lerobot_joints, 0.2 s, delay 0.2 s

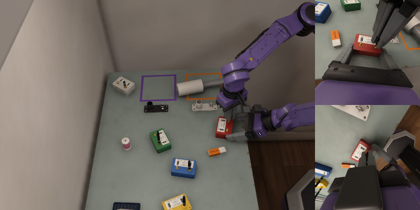R joints 113 14 65 68 87 98 -107, 586 -65 862, 0 0 -100, -82 -57 0, 7. L joints 135 -12 37 106 -120 -51 -28, 575 -42 822, 85 -15 -51, -17 -98 -1, 79. Torso joints 589. Base. Camera 703 692 1815, 12 -64 -76, -99 -8 -8
{"right_j1.pos": 112.6, "right_j2.pos": 14.3, "right_j3.pos": 65.5, "right_j4.pos": 68.2, "right_j5.pos": 87.2, "right_j6.pos": 98.4, "right_j7.pos": -107.5, "right_grip.pos": 8, "left_j1.pos": 135.1, "left_j2.pos": -11.5, "left_j3.pos": 37.1, "left_j4.pos": 106.0, "left_j5.pos": -120.1, "left_j6.pos": -51.3, "left_j7.pos": -28.4, "left_grip.pos": 85, "t1.pos": 588.6, "forward.pos": 0.0, "left.pos": 0.0, "turn_left.pos": 0.0}

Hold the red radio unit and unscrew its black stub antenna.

{"right_j1.pos": 112.5, "right_j2.pos": 14.4, "right_j3.pos": 65.6, "right_j4.pos": 68.2, "right_j5.pos": 87.0, "right_j6.pos": 98.5, "right_j7.pos": -96.8, "right_grip.pos": 24, "left_j1.pos": 135.1, "left_j2.pos": -11.5, "left_j3.pos": 37.1, "left_j4.pos": 105.9, "left_j5.pos": -120.1, "left_j6.pos": -51.2, "left_j7.pos": -28.4, "left_grip.pos": 74, "t1.pos": 588.5, "forward.pos": 0.0, "left.pos": 0.0, "turn_left.pos": 0.0}
